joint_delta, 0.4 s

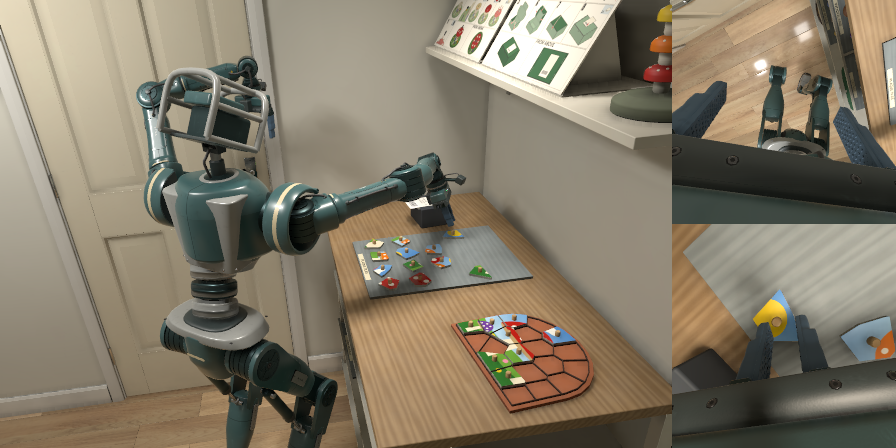R joints 98 38 -112 55 -96 81 94, 610 -425 74, 7 -35 -94, -97 -23 1, 25. L joints 153 31 -120 90 -39 99 -131, 386 158 388, 0 0 -100, 0 -100 0, 110. Torso joints 357. Base. Camera -866 -915 834, 76 48 -44, 51 -86 -7

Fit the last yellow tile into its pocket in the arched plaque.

R488474505461506497492500 B500500500
